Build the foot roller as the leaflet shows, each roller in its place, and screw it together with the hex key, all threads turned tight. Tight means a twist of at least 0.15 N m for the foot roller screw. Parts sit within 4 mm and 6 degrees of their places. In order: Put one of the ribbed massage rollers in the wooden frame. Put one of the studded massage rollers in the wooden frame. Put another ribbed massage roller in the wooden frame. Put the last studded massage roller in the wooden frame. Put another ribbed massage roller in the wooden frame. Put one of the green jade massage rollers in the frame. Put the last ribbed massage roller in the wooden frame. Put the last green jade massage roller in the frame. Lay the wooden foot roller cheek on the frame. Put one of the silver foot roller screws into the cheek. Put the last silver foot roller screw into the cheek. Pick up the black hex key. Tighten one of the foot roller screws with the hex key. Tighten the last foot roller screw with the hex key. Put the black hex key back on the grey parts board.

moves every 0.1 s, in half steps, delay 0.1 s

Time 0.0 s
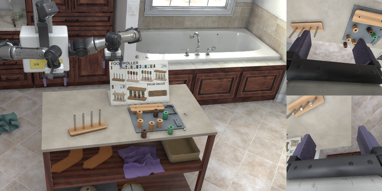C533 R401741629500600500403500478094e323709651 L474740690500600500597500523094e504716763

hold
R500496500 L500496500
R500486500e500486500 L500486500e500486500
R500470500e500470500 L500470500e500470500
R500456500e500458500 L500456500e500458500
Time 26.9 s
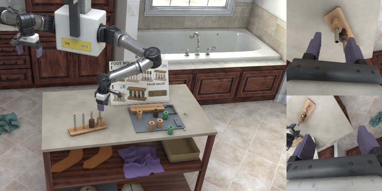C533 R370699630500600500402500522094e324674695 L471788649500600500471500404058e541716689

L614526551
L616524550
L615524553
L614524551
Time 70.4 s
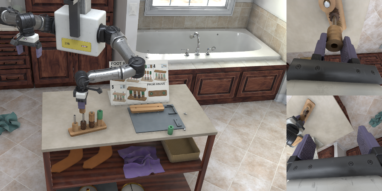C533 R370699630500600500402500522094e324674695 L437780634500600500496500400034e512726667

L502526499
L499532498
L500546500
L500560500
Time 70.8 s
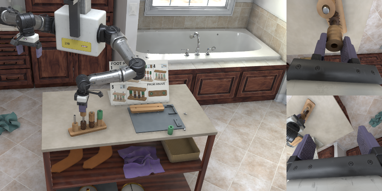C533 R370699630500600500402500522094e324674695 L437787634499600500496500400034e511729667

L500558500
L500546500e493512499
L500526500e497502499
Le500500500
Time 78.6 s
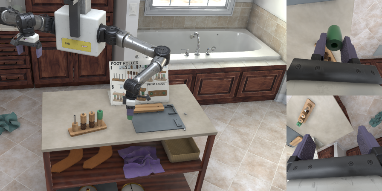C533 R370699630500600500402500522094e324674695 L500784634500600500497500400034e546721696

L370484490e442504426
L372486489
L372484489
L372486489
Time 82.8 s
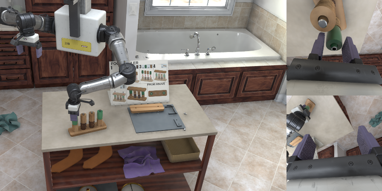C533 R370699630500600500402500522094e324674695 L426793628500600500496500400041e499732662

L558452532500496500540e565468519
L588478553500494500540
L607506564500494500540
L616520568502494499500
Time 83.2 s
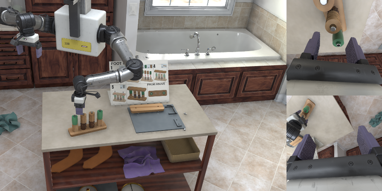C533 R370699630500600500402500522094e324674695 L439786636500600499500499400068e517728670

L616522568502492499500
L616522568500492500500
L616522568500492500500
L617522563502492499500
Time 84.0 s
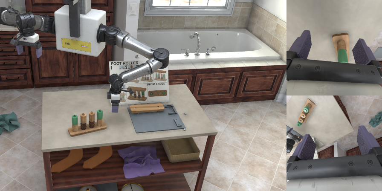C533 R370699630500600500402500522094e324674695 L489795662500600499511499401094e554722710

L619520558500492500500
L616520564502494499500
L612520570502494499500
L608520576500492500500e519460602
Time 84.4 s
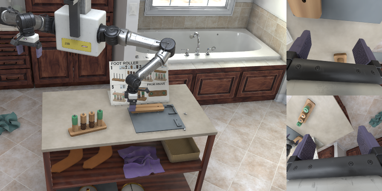C533 R370699630500600500402500522094e324674695 L514799674500600500516500401094e561713731

L605520582500492500500
L598518582500492500500
L591518573499494498500
L575514553499494498500
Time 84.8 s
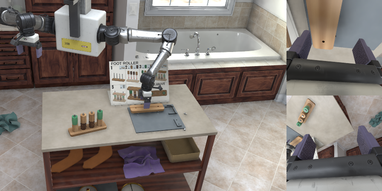C533 R370699630500600500402500522094e324675695 L535803691500600500521500402094e563704750

L555510535
L531504518
L512502507500498500500
hold
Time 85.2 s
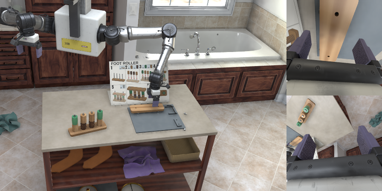C533 R370699630500600500402500522094e324675695 L545805698500600499523499403094e562701754

hold
hold
L492514497
L484532494
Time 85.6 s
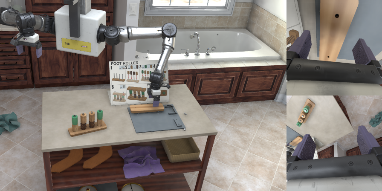C533 R370699630500600500402500522094e325675695 L545806698500600499524499403094e562702753

L478550495
L478556495
L488552497
L495542498500500500464
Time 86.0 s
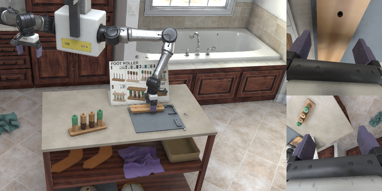C533 R370699630500600500402500522094e325675695 L541817697500600499524499403094e563707744

L500524500
L500510500
hold
hold
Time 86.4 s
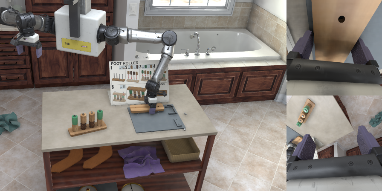C533 R370699630500600500402500522094e325675695 L541820697500600499524499403078e563709741

L500500500
hold
hold
hold
L500478500e502494521
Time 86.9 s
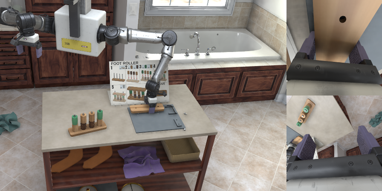C533 R370699630500600500402500522094e325675695 L541820697500600500524500403070e563709741

L499454498e501486539
L496424493
L487408482
L460422450500496500500
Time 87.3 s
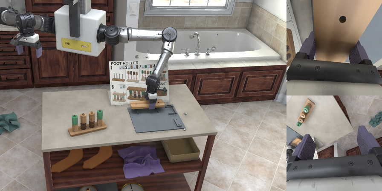C533 R370699630500600500402500522094e324674695 L539806695500600499524499403070e563704750

L432452420500494500500
L414470402500492500500
L412476398500492500500
L413478400500492500500
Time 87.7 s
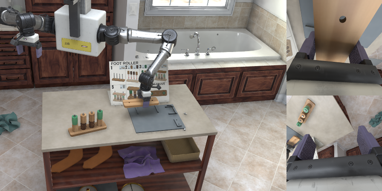C533 R370699630500600500402500522094e324674695 L524798677501600500529499404070e562710736

L414478402498492501500
L413476400498492501500
L413476400501494502500
L413476400501494502500e455528393
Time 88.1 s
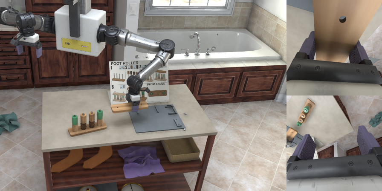C533 R370699630500600500402500522094e324674695 L506793656500600500534500406070e556719714

L416476401498492501500e447518395
L416476401497492499500
L417478403500492500500
L419478406500494500500
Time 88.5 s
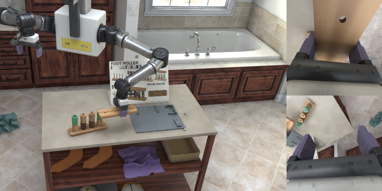C533 R370699630500600500402500522094e324674695 L488789636501600500540500408070e543723693

L424478412498494501500
L441484433498494501500
L458490451
L481494474
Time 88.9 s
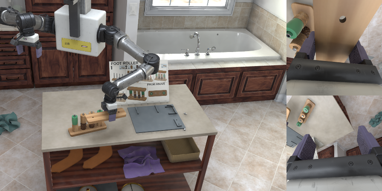C533 R370699630500600500402500522094e324674695 L475786621500600500543500410070e531726679

L493496490
L499498498
hold
hold
L487500511
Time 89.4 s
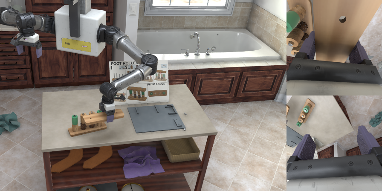C533 R370699630500600500402500522094e324674695 L474785620500600499543499410070e529726678

L473502522
L454502534e492498493
L441504542e485498487
L429504550
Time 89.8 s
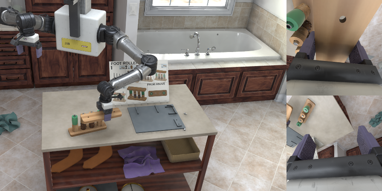C533 R370699630500600500402500522094e324674695 L467786625500600499543499410070e528726677

L427506556
L431506554
L438508546
L458516532
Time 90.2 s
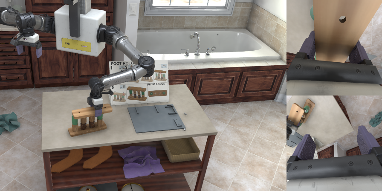C533 R370699630500600500402500522094e324674695 L453787636500600499543499410070e523728674

L477526518
L492522506
L498510501
hold
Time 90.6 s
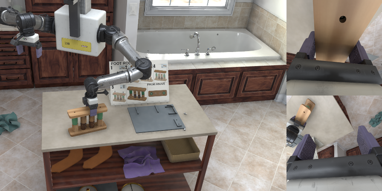C533 R370699630500600500402500522094e324674695 L448791639500600500543499410070e521731673

hold
hold
L500500500500498500500
L499502498
L499506498
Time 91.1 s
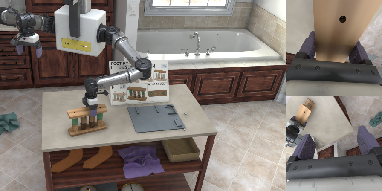C533 R370699630500600500402500522094e324674694 L448792639500600500544499410070e521731673

L500508500
L500510500
L500510500
L500508500
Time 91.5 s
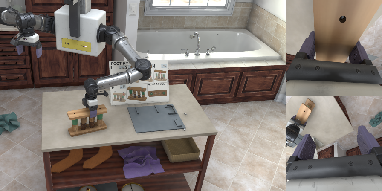C533 R370699630500600500402500522094e324674695 L448794639500600500544500410070e521732673

hold
hold
L500498500
hold
hold
hold
L500500500500500500512
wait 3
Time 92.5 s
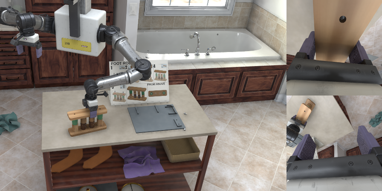C533 R370699630500600500402500522094e324674695 L448794639500600500544499410074e521732673

hold
hold
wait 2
L502490499
L502476499
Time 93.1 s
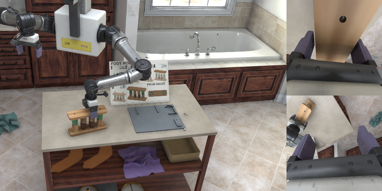C533 R370699630500600500402500522094e324674695 L448793639500600500544500410082e521732673

L502462499
L500456500
L500460500
L498470501
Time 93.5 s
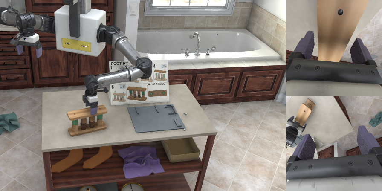C533 R370699630500600500402500522094e324674695 L448785639500600499544499410082e522728673

L500486500
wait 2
L500500500
hold
B498506504
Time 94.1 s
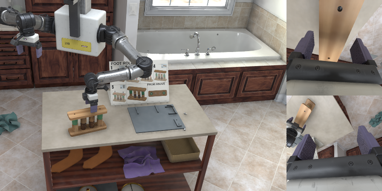C533 R370699630500600500402500522094e324674695 L448783639500600500544499410082e522728673

B492516512
B486528521
B481540529
B478549535
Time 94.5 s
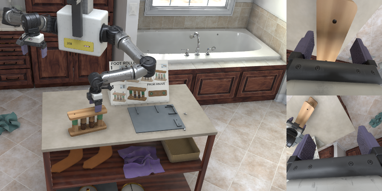C533 R384699631500600500402500518094e340674692 L462783643500600500548500412082e538728681

B476556540
B476560543
B478562544
B480562543
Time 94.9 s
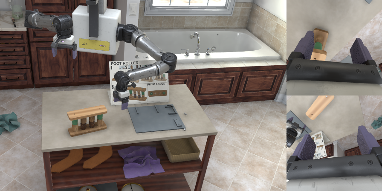C533 R426699633500600500400500506094e376674689 L502783654500600500558499418082e574728702

B483558540
B487551535
B490542530
B493532522
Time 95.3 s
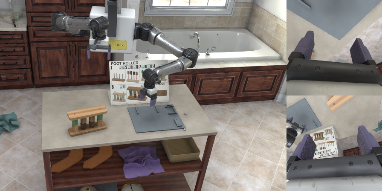C533 R467699638500600500400500495094e408674687 L540783667500600500566499425082e604728721

B497519513
B499507505
hold
hold
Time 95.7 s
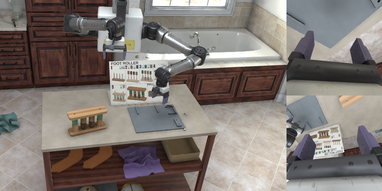C533 R479699639500600500400500491094e415674687 L551783671500600500569499427082e610728725

hold
hold
hold
hold
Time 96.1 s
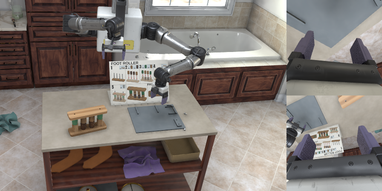C533 R478699639500600500400500491094e415674687 L550783671500600500569499427082e610728725

hold
hold
L511506504500490500460
L524514508500480500460
